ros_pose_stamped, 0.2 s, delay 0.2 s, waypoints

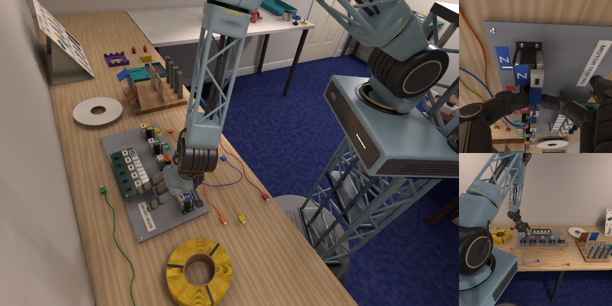R 654 98 68, 21 -31 -93, 89 45 6, 14, tips 0 -21 158, 30 98 175, 0 17 159, -30 110 169. Base. Camera 601 589 762, -14 -68 -72, -99 7 12
pose: {position: {x: 0.6544, y: 0.0983, z: 0.0677}, orientation: {x: 0.519, y: 0.833, z: -0.076, w: 0.176}}
gripper: {position: 0.0139}
thumb: {thumb_x: 0.0000, thumb_y: -0.0207, thumb_z: 0.1582}
index: {index_x: 0.0303, index_y: 0.0976, index_z: 0.1750}
middle: {middle_x: 0.0000, middle_y: 0.0165, middle_z: 0.1588}
ring: {ring_x: -0.0303, ring_y: 0.1097, ring_z: 0.1691}
base: {forward: 0.0000, left: 0.0000, turn_left: 0.000}

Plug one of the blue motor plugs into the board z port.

pose: {position: {x: 0.6503, y: 0.1051, z: 0.0722}, orientation: {x: 0.525, y: 0.845, z: -0.027, w: 0.097}}
gripper: {position: 0.0000}
thumb: {thumb_x: 0.0000, thumb_y: -0.0178, thumb_z: 0.1570}
index: {index_x: 0.0303, index_y: 0.0981, index_z: 0.1746}
middle: {middle_x: 0.0000, middle_y: 0.0126, middle_z: 0.1570}
ring: {ring_x: -0.0303, ring_y: 0.1107, ring_z: 0.1687}
base: {forward: 0.0000, left: 0.0000, turn_left: -0.001}
